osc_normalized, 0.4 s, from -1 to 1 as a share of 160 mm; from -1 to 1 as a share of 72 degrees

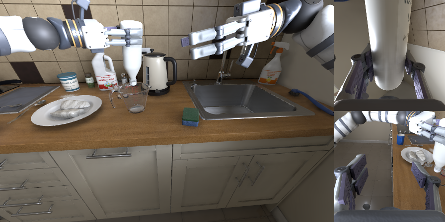R 402 -84 301, -2 97 -23, 100 2 2, 80. L 581 66 318, 50 -86 0, 82 48 30, 47. Camera 90 -7 322, 85 -6 -53, -7 -100 0

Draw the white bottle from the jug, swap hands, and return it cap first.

[0.000, 0.000, 0.000, 0.000, 0.000, 0.000, -0.33, 0.001, 0.001, -0.476, 0.000, 0.004, -0.003, 0.40]
